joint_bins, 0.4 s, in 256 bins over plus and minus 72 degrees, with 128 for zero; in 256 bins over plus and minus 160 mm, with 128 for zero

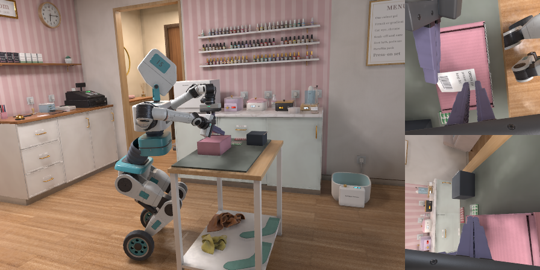R joints 143 69 -148 122 -48 15 56, 503 -159 129, 55 70 -46, -29 -36 -89, 0. L joints 118 -8 -97 64 119 -93 -36, 437 -101 140, 2 0 -100, -96 29 -2, 13. Torso joints 126. Base. Camera 573 -2005 496, -10 97 -20, 99 9 -5

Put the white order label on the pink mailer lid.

125 133 128 131 120 128 130 0 126 126 127 128 127 130 129 25 128 128 128 128
